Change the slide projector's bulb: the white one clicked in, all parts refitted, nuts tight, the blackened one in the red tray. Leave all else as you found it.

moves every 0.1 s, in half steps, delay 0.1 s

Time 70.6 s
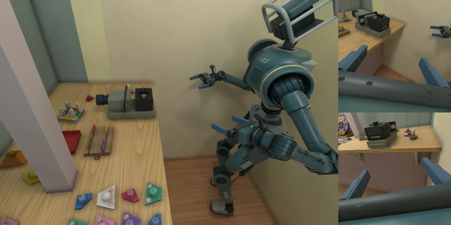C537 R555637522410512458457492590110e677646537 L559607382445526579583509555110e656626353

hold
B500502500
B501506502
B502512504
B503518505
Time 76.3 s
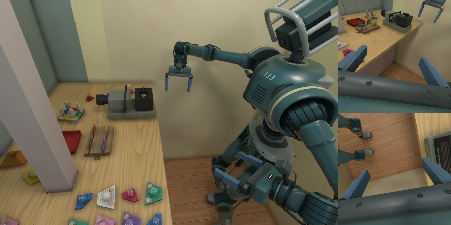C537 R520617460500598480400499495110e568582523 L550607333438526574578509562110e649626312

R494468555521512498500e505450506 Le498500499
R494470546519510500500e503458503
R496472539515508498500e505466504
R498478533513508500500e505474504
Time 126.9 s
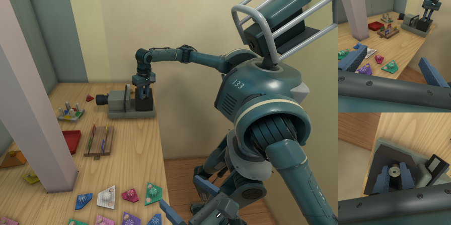C537 R476626447500600500442500418023e529581499 L513607310438526574578509562110e612624289

R498498499503388499500
R498498499503388499500
R498498499503390497500e497492497
R498498499503390497500
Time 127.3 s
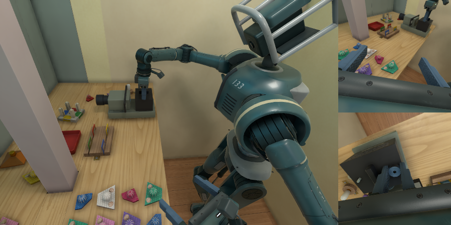C537 R476626447500600499522499402023e529581499 L512607310438526574578509562110e612625289

R497498497503388499500
R497498497503388499500
R499498497503388499500e497492497
R499498497502388501500
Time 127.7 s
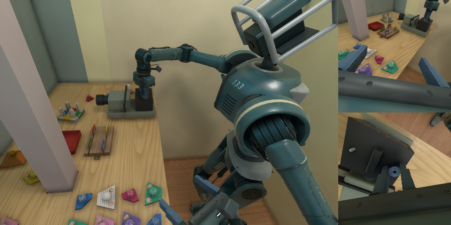C537 R476626447501600500587499451023e529580499 L512607310438526574578509562110e612625289

R499498497502388501500
R499498497503390499500
R499498496503390499500e497490497
R499498496501388498500
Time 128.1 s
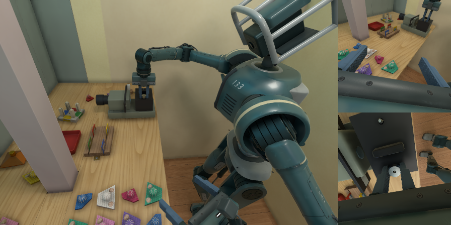C537 R476626447500600500595500531023e529579499 L512607310438526574578509562110e612625289

R499498496501388498500
R501498498501388496500
R501498498501388496500
R501498498503388497500
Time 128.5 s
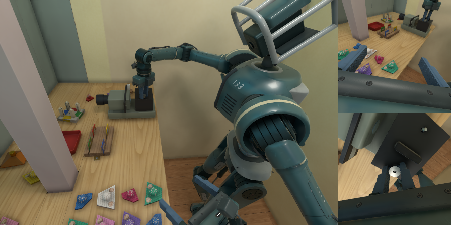C537 R476626447500600500541500591023e529579499 L512607310438526574578509562110e612625289

R501498498503390499500e497492497
R501496498503390497500
R501496498503396497500
R501496498503434499500
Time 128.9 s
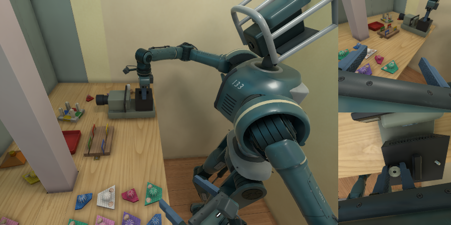C537 R476626447500600500461500592023e529579499 L512607310438526574578509562110e612625289

R501496498502476501500
hold
hold
R500500500500500500500
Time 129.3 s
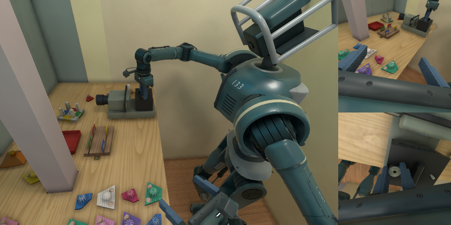C537 R476626447500600500443500582023e529579499 L512607310438526574578509562110e612625289

hold
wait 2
R501498498500500500511
R500496500502506501500
R500496500502544501500
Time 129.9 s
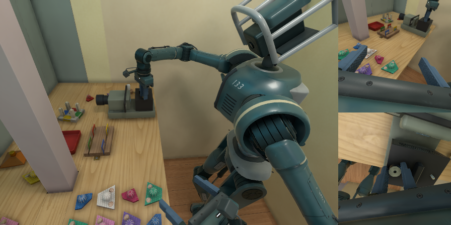C537 R476626447500600500444500583034e529578499 L512607310438526574578509562110e612625289

R500500500499586502500
R500502500499606502500
R500502500499610502500e500500500
R500500500497610501500
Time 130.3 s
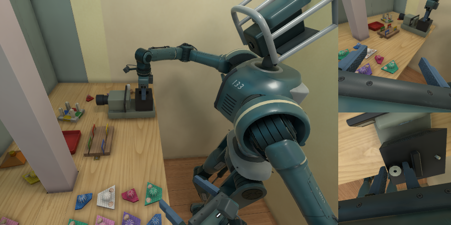C537 R476626447500600501513499599034e528579498 L512607310438526574578509562110e612625289

R502500501497610501500
R502500501499612502500
R500500500499612502500e500500500
R500502500499610502500
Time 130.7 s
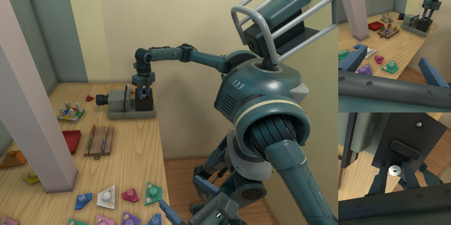C537 R476626447500600500582500557034e529580499 L512607310438526574578509562110e612625289

R499502502499610502500
R500500500499610502500e500500500
R500500500499610502500
R500500500497610501500
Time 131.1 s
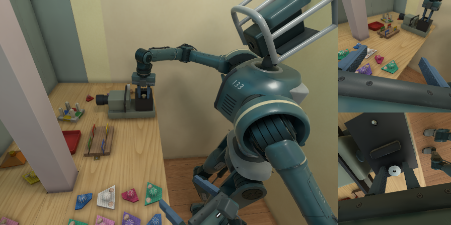C537 R476626447500600501598500478034e528580499 L512607310438526574578509562110e612625289

R500500500497610501500e500500500
R498500499499610502500
R500500500499610502500
R500502500499610502500
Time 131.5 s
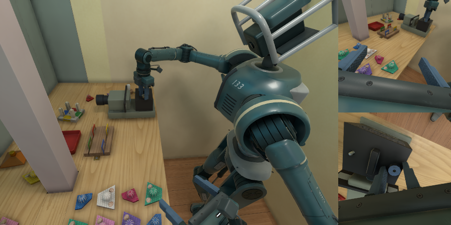C537 R476626447500600500550500414034e528581498 L512607310438526574578509562110e612625289

R500500500499610502500e500500500
R500500500497610501500
R500500500497612501500
R500502500499612502500
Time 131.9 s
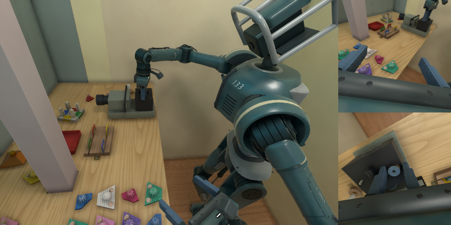C537 R476626447500600500470500405034e528582498 L512607310438526574578509562110e612625289

R500502500499610502500e500500500
R500500500499610502500
R500498500499610502500
R501500498499610502500
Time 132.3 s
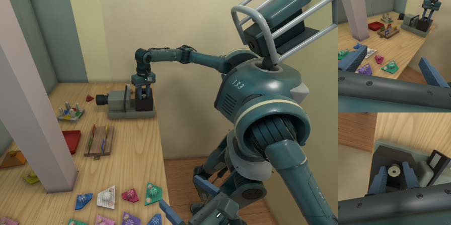C537 R476626447500600500409500458034e528583498 L512607310438526574578509562110e612625289

R500500500499610502500e500500500
R500502500499610502500
R500500500499604504481
R500500500499566502500
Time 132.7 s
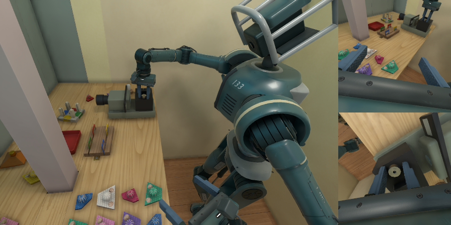C537 R476626447500600501407500536032e528583498 L512607310438526574578509562110e612625289

R500500500500518500500
R500500500500460500500
R500498500501414498500
R500498500501392498500e498490499
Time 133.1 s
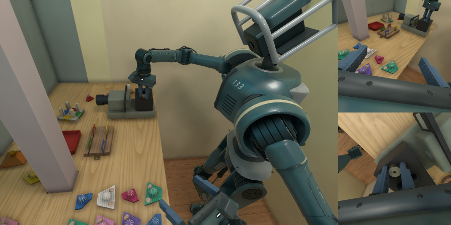C537 R476626447500600500401500516023e528584498 L512607310438526574578509562110e612625289

R500498500501390498500
R500496500501390498500
R500496500501390496500
R498496499503390497500
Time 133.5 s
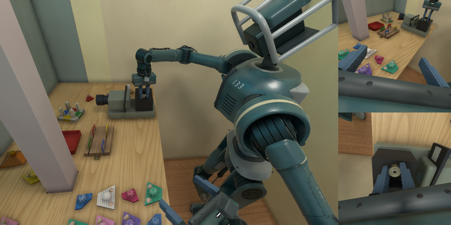C537 R476626447499600499422499438023e529583499 L512607310438526574578509562110e612625289

R498496499503390497500e497490497
R498498499503390499500
R498498499503388499500
R498498499503388499500
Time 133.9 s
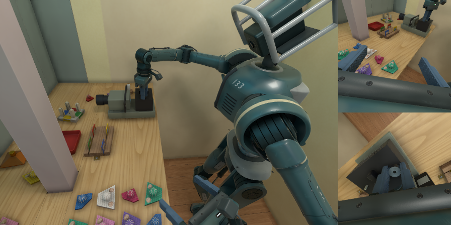C537 R476626447500600499493499400023e529582499 L512607310438526574578509562110e612624289

R498498499503390499500e498490499
R499498497504390499500
R499498497504390499500
R499498497503390499500
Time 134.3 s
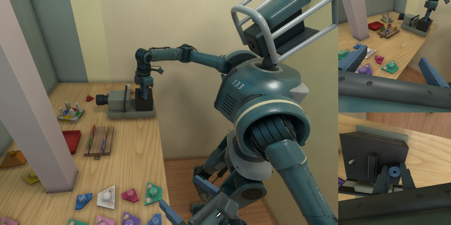C537 R476626447500600500569500427023e529581499 L512607310438526574578509562110e612625289

R499498497503390499500
R499498497503388499500
R499498497503388499500e497490497
R499498497501390498500
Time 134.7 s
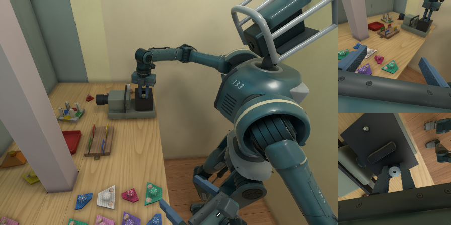C537 R476626447500600500600500502023e529580499 L512607310438526574578509562110e612624289

R499498497501390498500
R499498497501390498500
R501498498503390497500
R501498498503388497500e497494497
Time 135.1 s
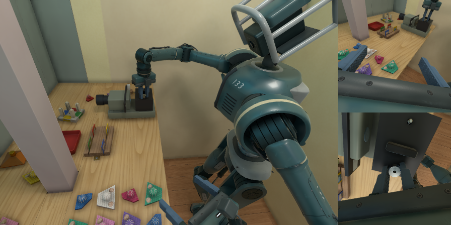C537 R476626447499600500567501575023e529580499 L512607310438526574578509562110e612624289

R501498498503388497500
R501498498503390497500
R501498498503390497500
R501496498503390499500e497492497
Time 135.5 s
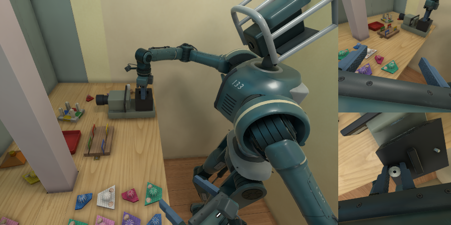C537 R476626447500600500490500599023e529580499 L512607310438526574578509562110e612625289

R501496498503396499500
R501496498503434499500
hold
hold
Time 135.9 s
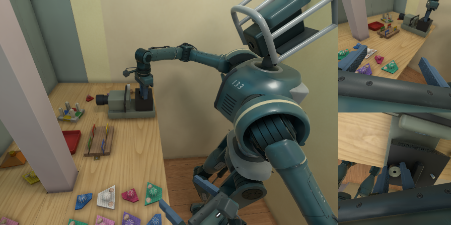C537 R476626447500600500443500582023e529579499 L512607310438526574578509562110e612625289

hold
R500500500500500500500
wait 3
R501498498500498500511
R501496498502506501500
R500496500501544503500
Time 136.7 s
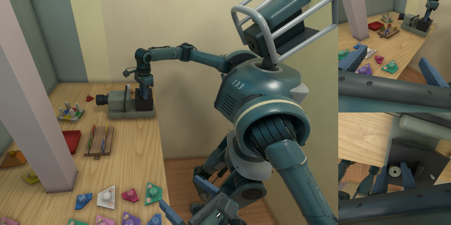C537 R476625447500600500444500583034e528579499 L512607310438526574578509562110e612625289

R499500502499586502500
R501502503497606501500
R500502500497610501500e500502500
R500500500499610502500
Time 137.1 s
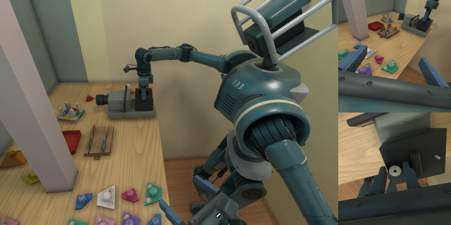C537 R476626447500600500513500599034e529580499 L512607310438526574578509562110e612625289

R500500500499610502500
R500500500499610502500e500500500
R500500500499610502500
R500500500497610501500
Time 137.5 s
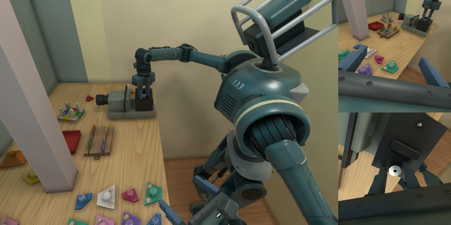C537 R476625447500600500582500558034e528580499 L512607310438526574578509562110e612625289

R500502500497612501500e500502500
R500500500499612502500
R500500500499610502500
R500500500499610502500
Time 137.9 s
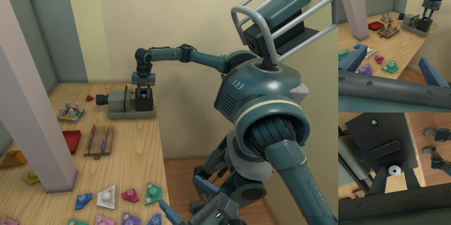C537 R476626447500600500598500478034e528581498 L512607310438526574578509562110e612625289

R500500500497610501500e500500500
R500502500497610501500
R500500500499610502500
R500500500499610502500
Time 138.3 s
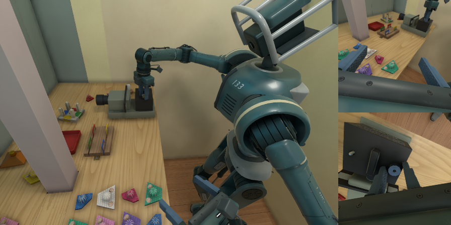C537 R476626447500600500550500413034e528582498 L512607310438526574578509562110e612625289

R500500500499610502500e500500500
R500500500497610501500
R500500500497610501500
R500502500499610502500
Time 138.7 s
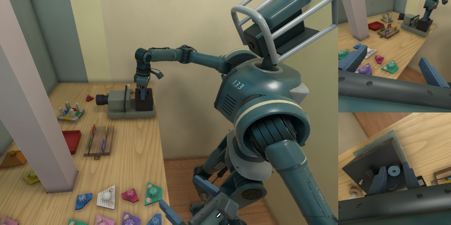C537 R476626447500600500470500405034e528583498 L512607310438526574578509562110e612625289

R500500500499610502500e500500500
R501500498499610502500
R500500500499610502500
R500502500497612501500
